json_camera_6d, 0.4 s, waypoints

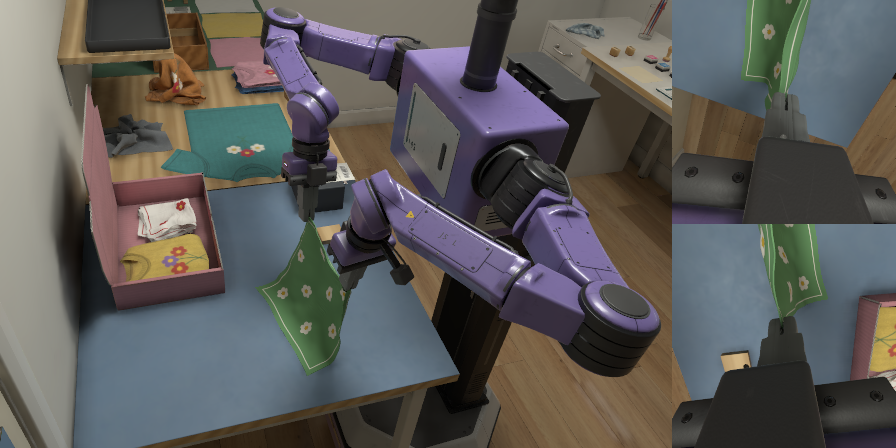R -58 -21 1105, -8 89 45, -90 13 -41, 2. L 22 96 972, -20 62 76, 88 -23 42, 1. Base. Camera 896, 7 -76 -64
{"right": {"position": [-0.058, -0.021, 1.105], "rotation": [0.425, 0.442, -0.790, -0.902, 0.131, -0.412], "gripper": 0.002}, "left": {"position": [0.022, 0.096, 0.972], "rotation": [-0.435, -0.751, 0.497, 0.878, -0.233, 0.418], "gripper": 0.001}, "base": [0.000, 0.000, 0.000]}

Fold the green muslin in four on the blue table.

{"right": {"position": [-0.045, -0.072, 1.090], "rotation": [0.352, 0.402, -0.845, -0.932, 0.071, -0.355], "gripper": 0.000}, "left": {"position": [0.019, 0.053, 0.948], "rotation": [-0.276, -0.817, 0.507, 0.930, -0.094, 0.355], "gripper": 0.000}, "base": [0.000, 0.000, 0.000]}
